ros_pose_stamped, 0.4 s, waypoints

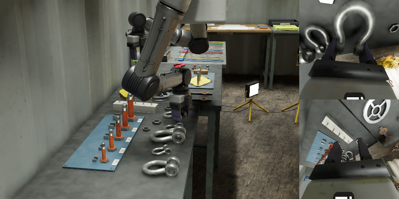R 293 -338 244, -1 0 -100, -67 -74 0, 46. L 73 -84 40, -2 -2 -100, -46 -89 2, 58. Base. Camera -13 1426 597, 14 -94 -31, -99 -14 -2
right_pose: {position: {x: 0.2933, y: -0.3380, z: 0.2441}, orientation: {x: -0.934, y: 0.358, z: 0.003, w: 0.001}}
right_gripper: {position: 0.0463}
left_pose: {position: {x: 0.0731, y: -0.0841, z: 0.0397}, orientation: {x: 0.972, y: -0.235, z: -0.006, w: 0.009}}
left_gripper: {position: 0.0582}
base: {forward: 0.0000, left: 0.0000, turn_left: 0.000}

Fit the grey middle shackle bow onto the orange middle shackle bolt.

right_pose: {position: {x: 0.2903, y: -0.3161, z: 0.2443}, orientation: {x: -0.934, y: 0.358, z: 0.003, w: 0.001}}
left_pose: {position: {x: 0.1444, y: -0.0104, z: 0.1087}, orientation: {x: 0.968, y: -0.241, z: -0.020, w: 0.063}}
left_gripper: {position: 0.0483}
